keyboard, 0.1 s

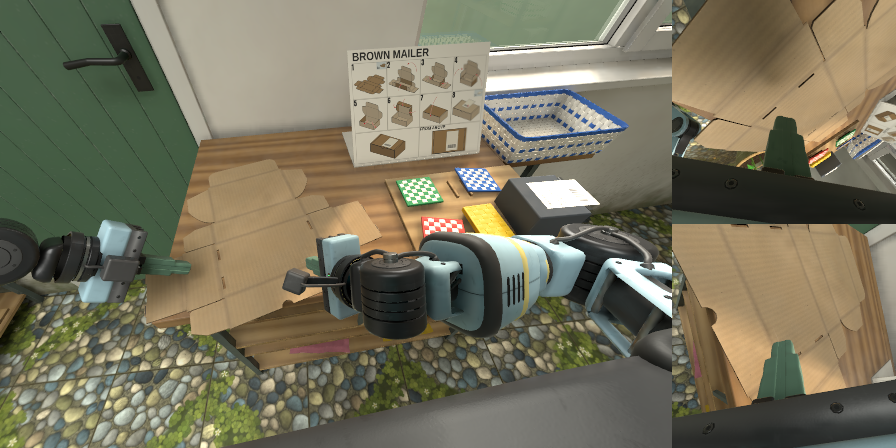R -40 405 244, -49 65 58, -11 -71 69, 0. L -275 409 238, 59 74 32, 31 -58 75, 0. Base. Head -10 50. Camera 472, 0 77 64, 100 0 0

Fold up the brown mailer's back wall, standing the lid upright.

R> d4 f14 L> d3 f12 s1 q1
